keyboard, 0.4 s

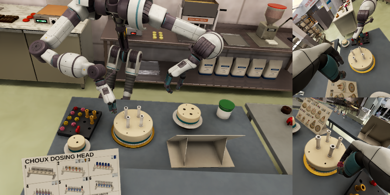R -136 887 1015, 17 98 9, 38 2 -92, 7, tips 22 40 153, 24 80 154, 9 55 79. L 197 647 942, 0 100 0, 91 0 42, 28, tips 21 -34 153, 30 -82 155, 6 -82 155. Base. Camera 1021, 5 61 79, 100 -8 0

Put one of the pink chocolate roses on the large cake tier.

R> d13 r12 s37 i6 l15 x7 L> x1
